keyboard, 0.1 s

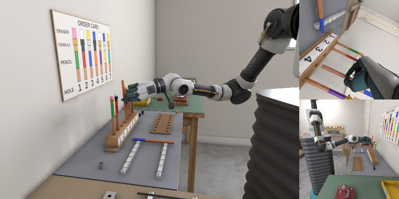R -107 211 807, -91 26 32, -34 -2 -94, 0, tips 15 35 124, 16 56 126, 6 45 67, -10 41 60, -22 40 54. Base. Camera 1254, 0 26 97, 100 1 0

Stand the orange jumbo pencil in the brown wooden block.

> a2 f5 w2 j1 x1
